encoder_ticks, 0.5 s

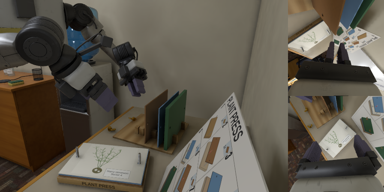R joints 62 17 -62 85 -97 73 -34, 560 45 245, -3 62 -78, 100 2 -2, 94. L joints 16 40 -25 130 25 -78 -32, 486 232 205, 70 -16 -69, 71 29 64, 14. Torso joints 412. Base. Camera 959 -150 392, -72 62 -32, 65 76 0
2754,2239,1345,3014,940,2883,1666,94,2226,2505,1765,3524,2331,1161,1681,14,412,0,0,2048

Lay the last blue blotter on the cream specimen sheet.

2754,2239,1345,3014,941,2883,1666,94,2408,2563,1825,3269,2731,915,1616,14,412,0,0,2048
